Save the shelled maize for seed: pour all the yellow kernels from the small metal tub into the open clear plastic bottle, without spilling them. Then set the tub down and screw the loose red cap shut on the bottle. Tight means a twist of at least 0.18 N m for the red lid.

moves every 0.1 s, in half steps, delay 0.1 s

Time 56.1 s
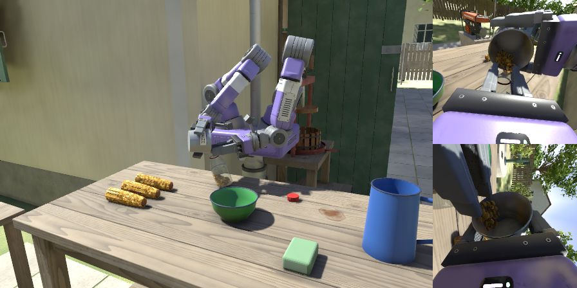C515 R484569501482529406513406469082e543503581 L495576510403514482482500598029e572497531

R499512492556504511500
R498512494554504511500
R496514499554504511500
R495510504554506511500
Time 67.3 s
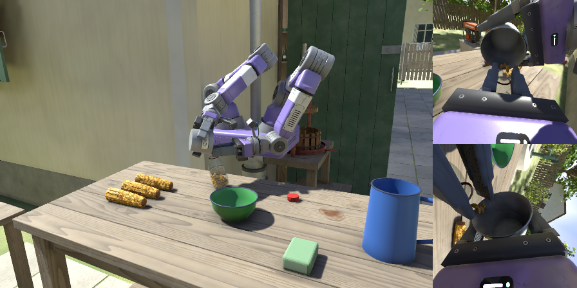C515 R485571500470554421526425439081e547497589 L495577510402504482482500598029e586508525

R494508508552510510500
R493502511548510511500 L500500500501500502500
R493498511546510512500e365456492
R495496510548510511500e402494478
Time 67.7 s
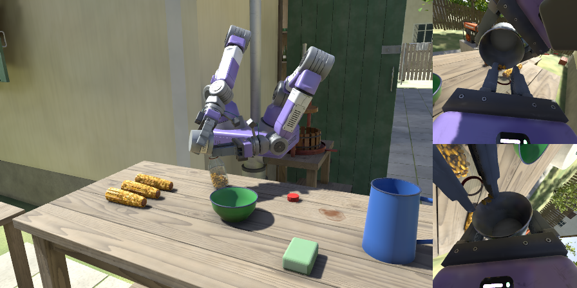C515 R483572501460575448525455414081e518481590 L495577510402503481481500598029e587508525

R498502513554510510500
R497504516554512510500
R497504518554512511500 L500498500498500501500
R499502517554510511500
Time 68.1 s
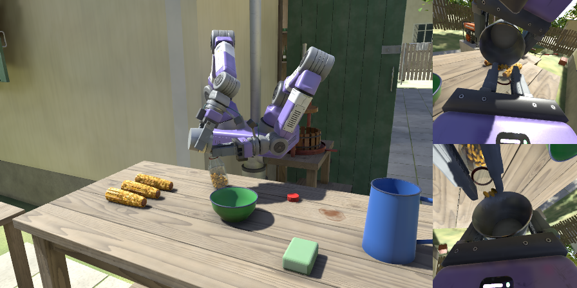C515 R483572504451586485520494402081e509488580 L495577510402503481481500598029e587508525

R499500515554512511500 L500500500501500502500
R498498513547510509500
R499498511539508508500
R498496507516504505500
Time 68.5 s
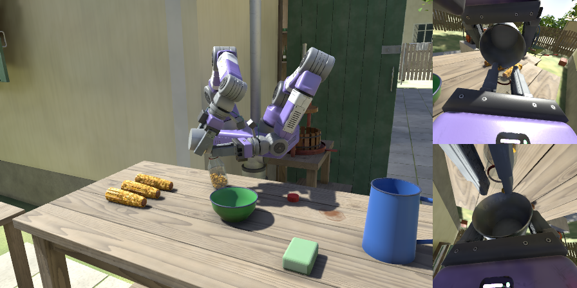C515 R483572507445581519512530405081e511505569 L495577510402502481481500598029e586509525

R499498504489498499500
R501498504467494496500 L501498502499500503500
R502500506453490492500
R501500504446488490500 L500500500
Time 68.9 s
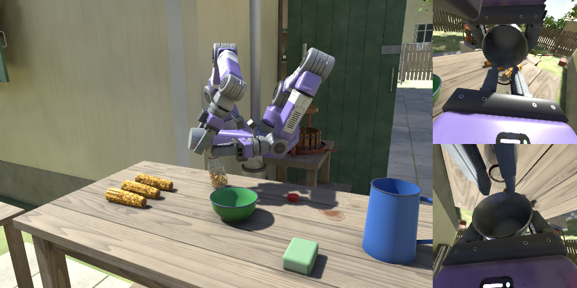C515 R483572508447585500516511402081e511493577 L495577510402501481481500598029e587509525

R499498504446488490500
R499498503446488490500
R502498499446488490500
R505498496451488491500
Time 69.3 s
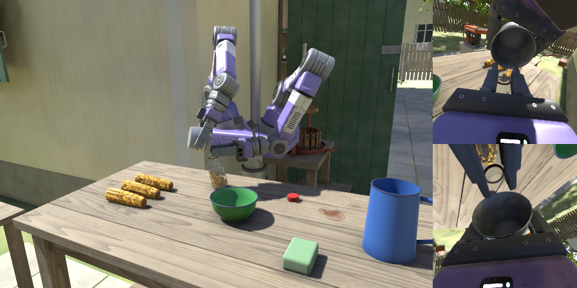C515 R482572508454580461524469408081e514479591 L495577510402501481481500598029e587509525

R506500494455488492500 L500500500501500502500
R506502494457490491500
R508496491454490490500e671598496
R506484487448490490500
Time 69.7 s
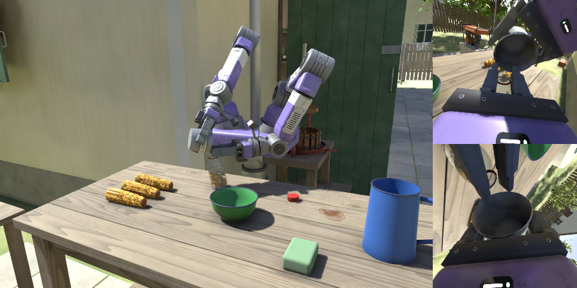C515 R484572507464565434528439425081e543490593 L495577510402500482481500598029e586510524

R501482485444488491500
R503484489445488493500 L500500500498500501500
R505486490445488493500
R506486492446486490500e500568462 L500500500501500502500
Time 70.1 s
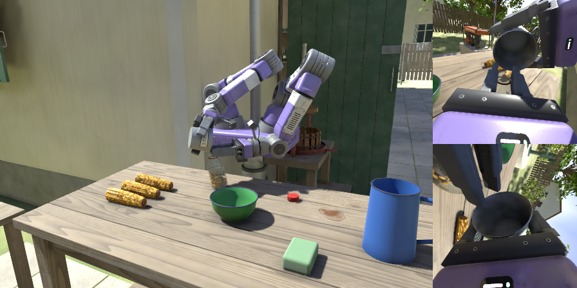C515 R484568505474535410528413459081e559513588 L495577510402500482482500598029e587510524

R503488495446486490500e470536453
R501486496446488490500
R501486497455490492500
R504490499466492494500
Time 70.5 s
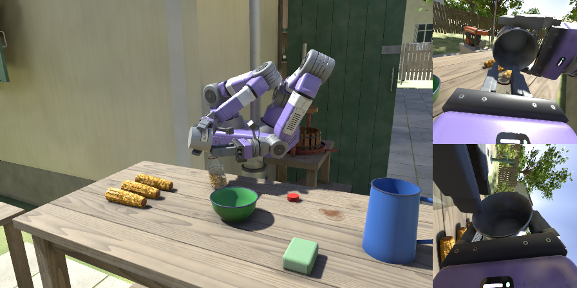C515 R485566504483503402525403492081e554520581 L495577510402499482482500598029e587510524

R503496501482496497500
R500500500494498500500
hold
hold
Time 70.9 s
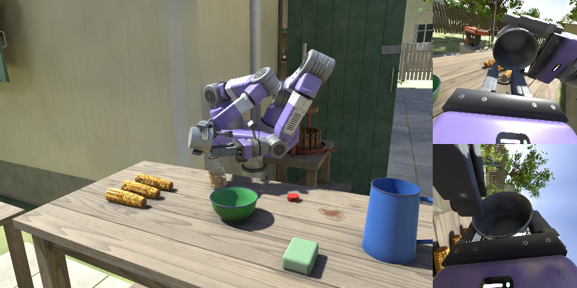C515 R485565504486492401523403505081e552526577 L495577510402499482482500598029e587510524

R496498499503500491500
R491496499504500480500
R485494499506500473500
R482496497506500468500e473458496
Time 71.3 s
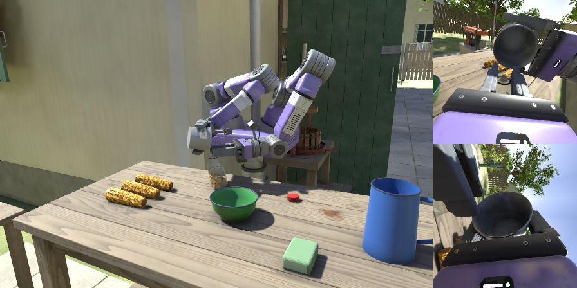C515 R484564504485495401514401503081e550522577 L495577510402499482482500598029e587510524

R482494496507500464500e470454497
R482494497507500464500
R482494497507500464500
R481500500507500464500 L500500500499500503500
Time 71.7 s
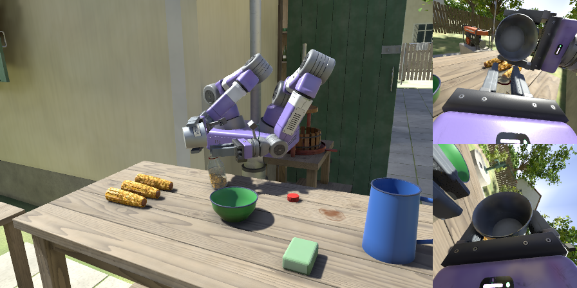C515 R479563503485506401484401497081e541509576 L495577510402499482482500598029e587510524

R483508506505502465500e449454498 L500500500499500504500
R484520514503504465500e438456497 L500500500498500507500
R486530522503504463500e431462496 L500498500497500511500
R485534526503506463500e429470494 L500500500498500513500
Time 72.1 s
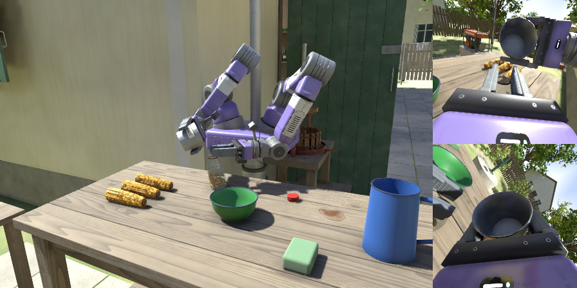C515 R476567506485513402457410495081e528500575 L495577510402494482481500598029e587514523

R486536528503506465500e426476493 L500500500498500513500
R486538528503506465500e422482492 L500500500498500513500
R486538528501506464500e420490493 L500502500497500511500
R486538528501506464500e420494495 L498502501498500507500
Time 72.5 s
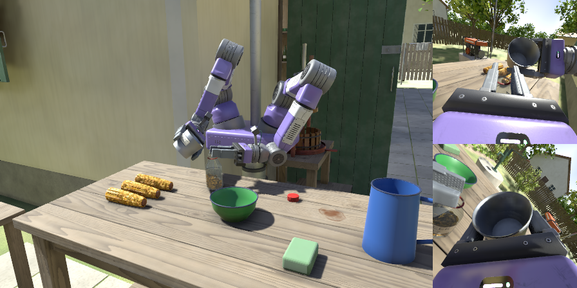C515 R472575512484518403434425497081e511496574 L495577510403484482482500598029e587520521

R489538529503506465500e420500499 L500502500499500504500
R488536527503506465500e420502501 L500502500
R486538528503506463500e418508502
R486540528501506464500e419514504
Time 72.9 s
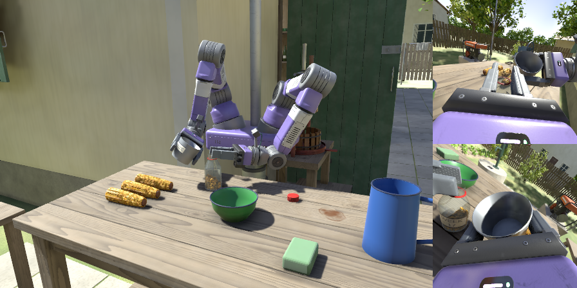C515 R470584518485524404416445499081e494497574 L495577510403482482481500598029e587522520

R486538528501506466500e420518508 L500504500
R488538527503506465500e422518511
R488538527503506463500e422520513 L500504500
R486538528503506463500e423526517
